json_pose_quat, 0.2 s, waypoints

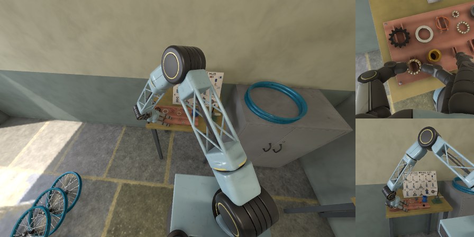R 661 428 17, 51 -18 -84, -33 -94 0, 31, tips 0 -29 158, 30 106 171, 0 25 160, -30 110 168. Camera 14 210 867, 61 5 -79, 8 -100 0
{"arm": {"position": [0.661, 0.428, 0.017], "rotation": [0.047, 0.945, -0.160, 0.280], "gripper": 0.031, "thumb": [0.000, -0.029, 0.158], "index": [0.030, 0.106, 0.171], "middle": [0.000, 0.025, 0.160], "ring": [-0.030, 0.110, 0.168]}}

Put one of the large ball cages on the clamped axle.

{"arm": {"position": [0.661, 0.428, 0.030], "rotation": [0.042, 0.945, -0.162, 0.283], "gripper": 0.016, "thumb": [0.000, -0.025, 0.156], "index": [0.030, 0.101, 0.174], "middle": [0.000, 0.020, 0.158], "ring": [-0.030, 0.103, 0.173]}}
